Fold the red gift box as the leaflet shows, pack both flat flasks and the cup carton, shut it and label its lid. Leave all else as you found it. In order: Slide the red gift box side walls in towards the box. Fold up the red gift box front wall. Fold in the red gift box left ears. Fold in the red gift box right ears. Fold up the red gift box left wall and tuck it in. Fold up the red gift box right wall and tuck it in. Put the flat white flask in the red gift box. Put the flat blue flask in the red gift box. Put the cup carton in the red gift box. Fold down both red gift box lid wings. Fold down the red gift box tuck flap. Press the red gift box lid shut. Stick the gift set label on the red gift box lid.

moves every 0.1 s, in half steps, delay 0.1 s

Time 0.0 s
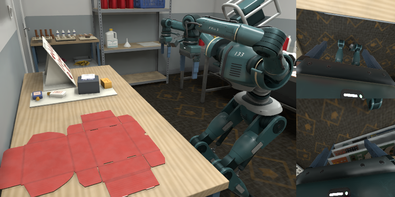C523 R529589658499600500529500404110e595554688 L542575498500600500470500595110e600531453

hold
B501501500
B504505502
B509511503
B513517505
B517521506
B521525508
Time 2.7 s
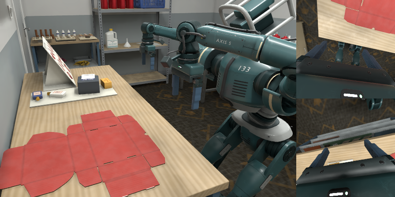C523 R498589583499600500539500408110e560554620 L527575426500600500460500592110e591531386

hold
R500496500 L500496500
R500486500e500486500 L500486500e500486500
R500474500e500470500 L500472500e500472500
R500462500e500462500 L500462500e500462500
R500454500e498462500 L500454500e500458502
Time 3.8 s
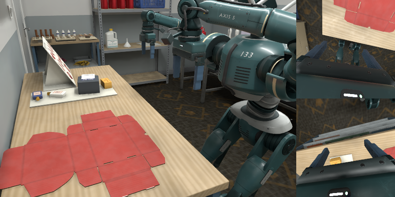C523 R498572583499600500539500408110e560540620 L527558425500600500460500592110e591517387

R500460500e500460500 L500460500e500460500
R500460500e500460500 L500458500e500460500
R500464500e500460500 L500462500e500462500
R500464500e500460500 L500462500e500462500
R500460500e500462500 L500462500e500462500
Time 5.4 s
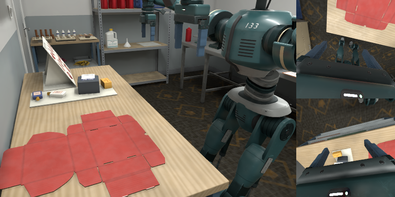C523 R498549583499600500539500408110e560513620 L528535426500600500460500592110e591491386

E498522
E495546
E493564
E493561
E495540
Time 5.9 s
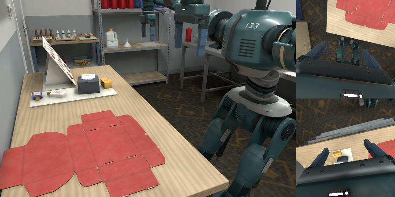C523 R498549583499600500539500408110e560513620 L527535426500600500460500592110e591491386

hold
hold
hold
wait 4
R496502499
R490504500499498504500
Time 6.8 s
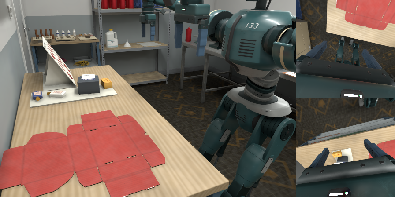C523 R498549583499600500539500408110e560513620 L527535426500600500460500592110e591491386

R482508500501498506500
R473512501502498511500
R463518501501496515500e488516500
R453522499501492516500e485524501
R445524499502492521500e480524498
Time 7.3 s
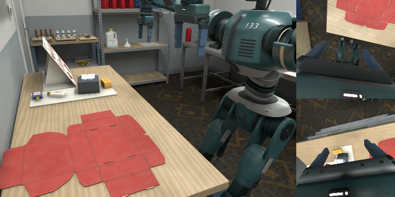C523 R492552583492600500541504409110e558515620 L528535426500600500460500592110e591491386

R437524497505490524500e480526498
R430524494506488528500e478530497
R422524490506484530500
R415522485508482532500
R411520477511480535500
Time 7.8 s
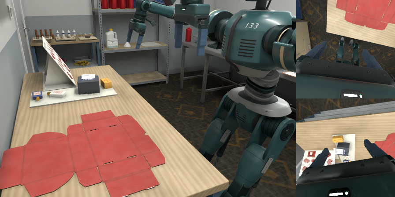C523 R474558582469595502548517414110e552523619 L527535426500600500460500592110e591491386

R406516468512476539500
R404508460514470542500
R405502448517466544500
R404494431521464547500e456538477
R409484416524460550500e457528473
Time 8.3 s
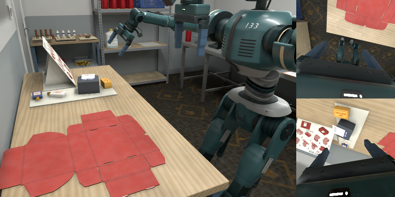C523 R448561572437578501556547432110e542534615 L528535426500600500460500592110e591491386

R419472399526456554500
R429464387531452556500
R441454380539448559500e459528463
R458444377546446563500e464516466
R475438374554446566500e465514464
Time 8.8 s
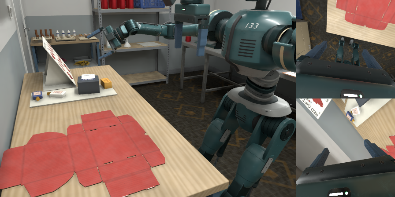C523 R427554545410540484543586473110e530543605 L527535426500600500460500592110e591491386

R489438373563448570500e467510464
R503442376571450574500e468504465
R518450381578452577500
R533462382581454580500
R545480383583456581500
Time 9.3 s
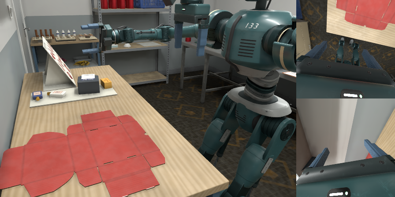C523 R426538512413499451477589539110e521545596 L527535426500600500460500592110e591491386

R555500385583456581500
R561518392583458581500
R565538401583458583500
R563556413583456583500
R558574428581456580500e482492470
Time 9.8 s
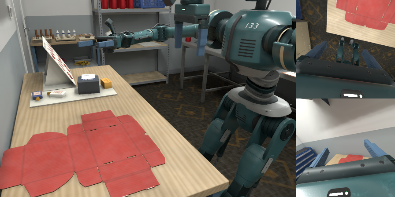C523 R440540481444497417417499556110e515543588 L528535426500600500460500592110e591491386

R550582447580456578500e482490470
R540588463579458573500e483484472
R528590481577458571500e484484470
R517588497576460569500e486486470
R506586511573460564500e487484473
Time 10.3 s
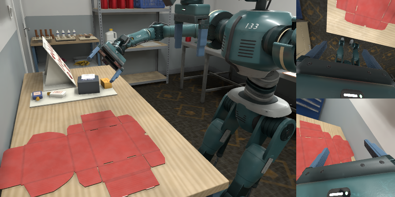C523 R453563468471535411439421489110e510539579 L527535426500600500460500592110e591491386

R493576523570462557500e487482473
R483564533569466553500
R477554540565468550500
R470542545562470546500
R466532544557474540500e492488478
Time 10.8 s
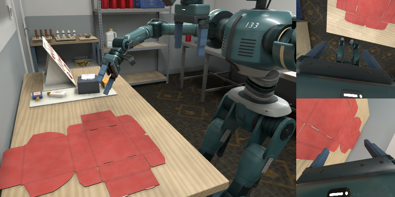C523 R451582475468571437499433426110e507535573 L527535425500600500460500592110e591490386

R467520542552478535500e495492483
R467512542549480531500e495490485
R467502540543484527500
R472502535538486522500
R476498528531490519500
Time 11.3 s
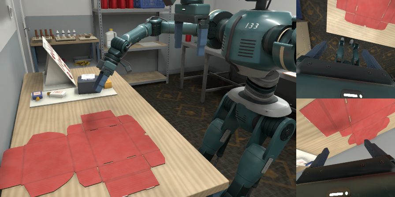C523 R442588486453582466532480407110e505531568 L527535426500600500460500592110e591491386

R479496524525492515500
R484494517520494512500
R491496512513496507500e497502493
R495498505507498504500
R497500504
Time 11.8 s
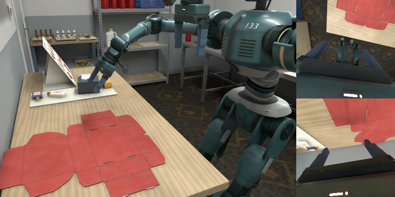C523 R437587492444581481540506409110e505529566 L528535426500600500460500592110e591491386

hold
hold
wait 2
L496502499502502502500
L492504498503506505500
L490508500503510505500
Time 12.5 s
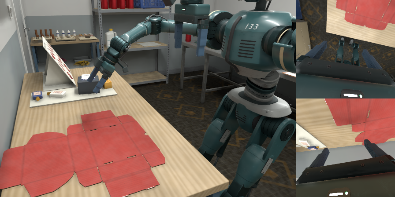C523 R436587492444581481540507409110e505529566 L527535426500600501461499592110e591491386

L485510501505512507500
L480510500508516512500
L476512497509518514500
L470514496509522516500
L466516497508524520500e498532479
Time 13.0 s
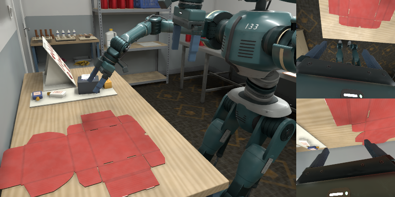C523 R436587492444581481540507409110e505529566 L523538425491599507473491596110e591495384

L464516497507526524500e501538476
L462516494506530528500e505540476
L459514490506530532500e511542476
L456512485503532533500e511546476
L455508480501532537500e513548476
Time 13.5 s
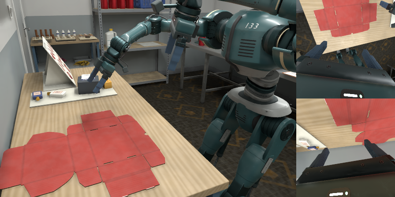C523 R436587492444581481540507409110e505529566 L512542424472594518502482598110e592505377

L454506476497532542500e519550475
L455504468493532545500e526554475
L457500460488530549500e527554477
L458498455481528551500e535554477
L462492447474526556500e535552481
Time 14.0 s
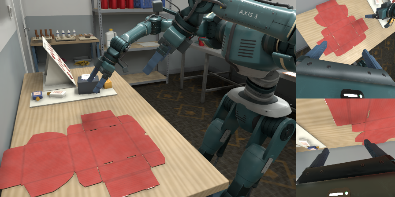C523 R436587492444581481540507409110e505529566 L500543416444578527537495593110e597519371

L464486435464524558500e541550482
L468480428451522561500e542546484
Re500498500 L469472424438520565500e539542488
Re500498500 L471462431425516564500e532534492
L474454448418512559500e521524496
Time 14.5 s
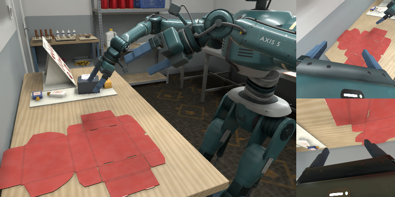C523 R436587492444581481540507409110e505529566 L491539398414547518544554571110e608532367

L477448471417512554500
L481446492418514550500
L483450513419514547500
L487454532420514543500
L490458549420516543500e489500502
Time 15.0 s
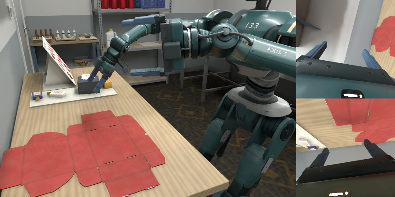C523 R436587492444581481540507409110e505529566 L485526392401508510509600503110e610536366

L495466562420520541500
L501478572419522538500
L508492579417524538500
L511508584417524536500
L517522587415526534500
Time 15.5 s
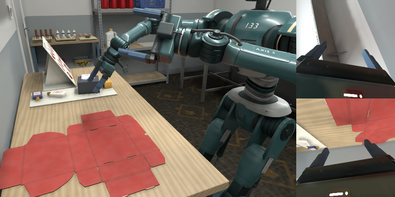C523 R436587492444581482540507409110e505529566 L484518410407487533467569435110e606536367

Re500500502 L519536584416528532500e485496503
L525550579416530532500
L526570573414530529500
L526580561417530528500e485494505
Re500498500 L525586548417530524500e485498505
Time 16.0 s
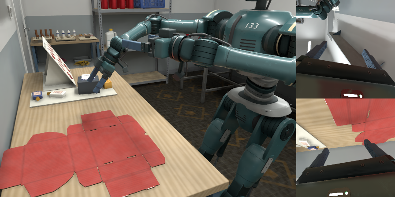C523 R436587492444581482540507409110e505529566 L490530432423500564437492423110e602535368

Re500506502 L523594535418532522500e487500503
Re500508502 L522596521420532520500e485498505
L521598506421530518500e487496505
L518596491423528517500e489492504
L517590479426528513500e487494505
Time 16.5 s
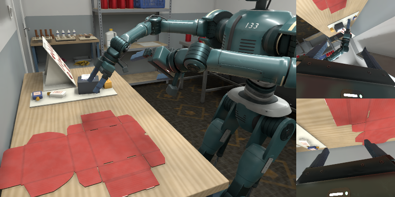C523 R436587493444581482540507409110e505529566 L497556440440539570428435475110e598535370

L511584468429526510500e487496505
L509576457431524510500e489496506
L506566450433524509500e491498504
L503558445435522507500e487494505
Re500504500 L500550443440518506500e489496506
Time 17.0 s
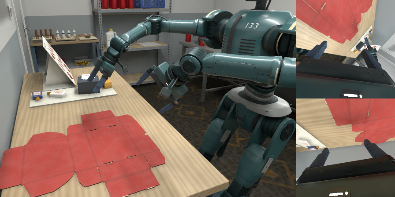C523 R436587492444581481540507409110e505529566 L500577430449573545438432539110e595534371

L498538442442516504500e491498506
L498528440446514503500e489496506
L498522442451514502500e491494504
Re500502500 L495514444453512502500e491498504
Re500498500 L494508448457510501500e491500504
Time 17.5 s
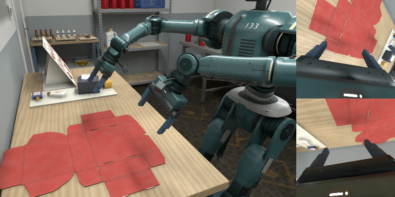C523 R436587492444581482540507409110e505530566 L500588414451587510450462578110e592533372

Re500498500 L495504454461508502500e493498505
L494500458465506501500e493496505
L496498462469506502500e491496502
L494496468473504501500e496498501
L497494475478504499500e496500501
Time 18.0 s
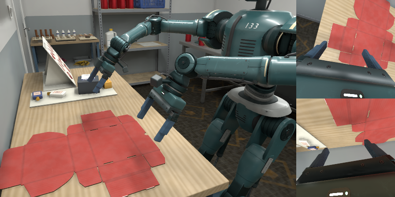C523 R436587492444581482540507409110e505530566 L499588402449585483457492590110e591532373

L496494479484504501500e496498501
L497496485487502501500e498498500
L498498489490500500500e496500501
L499500494e500500500
L500500498498500500500e500500498
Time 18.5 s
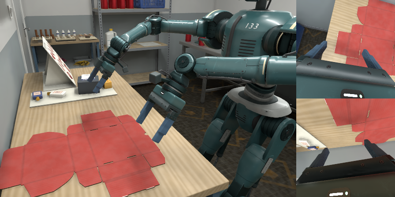C523 R436587492444581481540507409110e505530566 L498587396449581472460506591110e590532373

Le502500498
L500500500
hold
R495508497500500500460 L491502496500500500460
R476534489500500500460 L451510480500500500460
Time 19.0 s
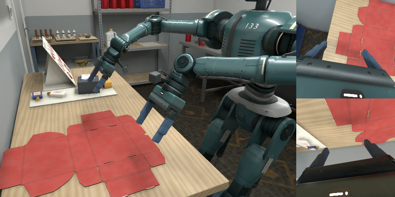C523 R436587492444581481540507409110e505530566 L498587396449581471460507591110e590532373

R455562480500500500460 L412524461502500500460
R450578477500500500460 L402538459502500502460
R453580478500500500460 L412546463500500502460
R457582481500500500460 L425556468500500502460
R462576484500500502460 L436568473500500502460
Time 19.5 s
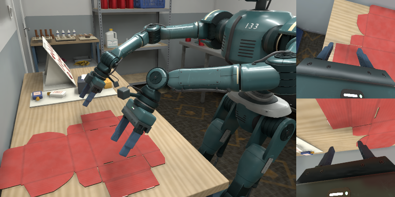C523 R425605487444581482540507409068e503539553 L476596387449581471460507591070e577537382

R480546490500500502460 L450580477500500502460
R495512497500500502460 L462580484500500502460
R500498500500500500460 L479548492500500502460
R500500502500500500463 L494514499498500500460
L500500500
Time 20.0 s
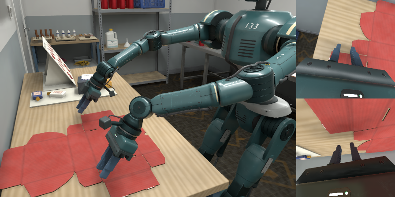C523 R421613486444581482540507409023e504546545 L466613382448581471459506591026e567547394

R500500500
hold
hold
R488538498500498500500 L495546495
R478572496 L492586490
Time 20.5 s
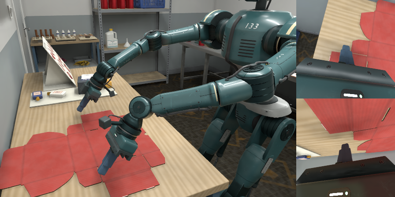C523 R420614486444580481540507409000e504546545 L466613382448581471460507591000e567547394

R487566495 L495576495
R502530500 L504534501
R528510512503500496500 L530512514503500496500
R554506525504502491500 L554506524504500491500
R567506530505502487500 L564502526505500487500
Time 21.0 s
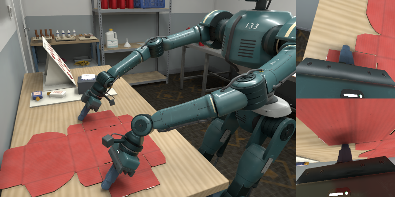C523 R422625487446582482541507409000e506553539 L470627383450582472460507591000e566555398

R567506532507502485500 L566504528507500485500
R569506531507502485500 L566504528507500485500
R569508531507500487500 L566504528507498487500
R569508531505500485500 L565504530507498487500
R569508531508502483500 L565504530505500485500
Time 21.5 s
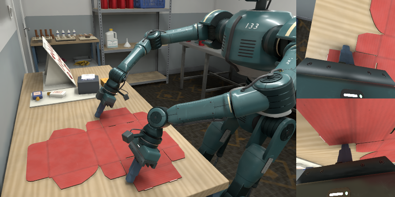C523 R440625495455588487540507409000e504547556 L487627390460589476460506591000e575551386

R569508531507502485500 L565504530505500485500
R569508531507502485500 L566506528507500487500
R569508533507502485500 L566506528507500487500
R569508531507500485500 L566506528505500485500
R569508531505500485500e506488528 L568506528505500485500
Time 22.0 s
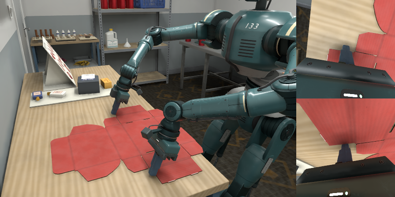C523 R458625503466594493540507408000e506543567 L505627398471594481460506592000e583548379

R569508531506502483500 L568506528507500485500
R569508531507502485500 L566506528507500485500
R566508528507502485500 L562506527505498485500
R541508519 L541506519
R516506510503500495500
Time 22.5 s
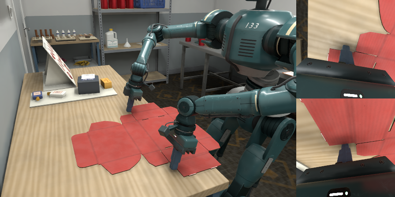C523 R475625510477597497539507408000e508541576 L522627406482597485460507591000e589547375

R504506503
hold
R500502498500500498540 L500498500502500498500
R504476493500500498540 L502470502513492497500
R513450478498500498540 L507438507527482495500
